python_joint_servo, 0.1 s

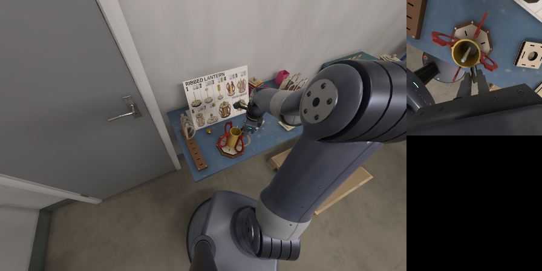R joints -16 28 96 0 57 -73, 448 114 159, -1 0 -100, 100 0 -1, 16. Torso joints 503. Base. Camera 8 179 716, 52 19 -83, 35 -94 0
arm.servo_j([-0.284, 0.483, 1.678, 0.001, 0.988, -1.282])
arm.gripper.move(0.016)
torso.move(0.503)
base.move(0.000, 0.000, 0.000)

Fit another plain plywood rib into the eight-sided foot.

arm.servo_j([-0.291, 0.427, 1.644, 0.001, 1.071, -1.285])
